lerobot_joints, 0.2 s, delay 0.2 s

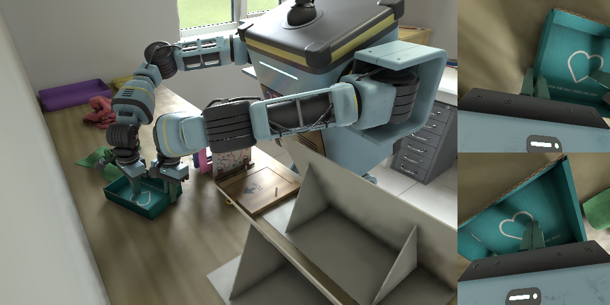R joints 108 28 -117 80 -88 62 -145, 545 -194 814, 0 -1 -100, 28 -96 1, 0. L joints 107 -12 -117 71 -92 68 -62, 456 -98 820, 12 8 -99, 53 -85 0, 5. Torso joints 455. Base. Camera 594 631 1434, -36 -76 -54, -89 45 -4
{"right_j1.pos": 107.8, "right_j2.pos": 28.4, "right_j3.pos": -116.5, "right_j4.pos": 79.8, "right_j5.pos": -87.8, "right_j6.pos": 62.3, "right_j7.pos": -144.6, "right_grip.pos": 0, "left_j1.pos": 107.1, "left_j2.pos": -12.3, "left_j3.pos": -117.4, "left_j4.pos": 70.6, "left_j5.pos": -92.2, "left_j6.pos": 67.7, "left_j7.pos": -62.3, "left_grip.pos": 5, "t1.pos": 454.7, "forward.pos": 0.0, "left.pos": 0.0, "turn_left.pos": 0.0}

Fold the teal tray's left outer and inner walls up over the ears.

{"right_j1.pos": 108.2, "right_j2.pos": 27.1, "right_j3.pos": -115.3, "right_j4.pos": 76.8, "right_j5.pos": -83.9, "right_j6.pos": 66.6, "right_j7.pos": -147.1, "right_grip.pos": 5, "left_j1.pos": 107.3, "left_j2.pos": -12.2, "left_j3.pos": -117.3, "left_j4.pos": 70.9, "left_j5.pos": -92.3, "left_j6.pos": 67.8, "left_j7.pos": -62.1, "left_grip.pos": 5, "t1.pos": 454.3, "forward.pos": 0.0, "left.pos": 0.0, "turn_left.pos": 0.0}
